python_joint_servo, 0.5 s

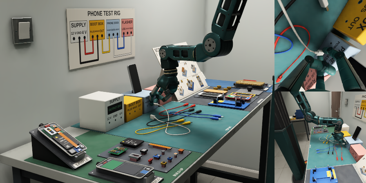R joints 14 12 74 -2 -94 -16, 497 -84 42, 53 2 -85, 85 4 53, 25, tips 0 30 107, 14 8 156, -13 8 155. Torso joints 819. Base. Camera -382 1265 454, 57 -79 -22, -81 -59 -1
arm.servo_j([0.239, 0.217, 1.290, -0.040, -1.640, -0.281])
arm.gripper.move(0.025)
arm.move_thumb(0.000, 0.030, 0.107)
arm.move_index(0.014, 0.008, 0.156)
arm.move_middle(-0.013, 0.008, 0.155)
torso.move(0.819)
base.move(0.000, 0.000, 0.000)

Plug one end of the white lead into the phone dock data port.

arm.servo_j([0.243, 0.211, 1.296, -0.039, -1.631, -0.287])
arm.gripper.move(0.010)
arm.move_index(-0.001, -0.001, 0.149)
arm.move_middle(0.001, -0.001, 0.149)
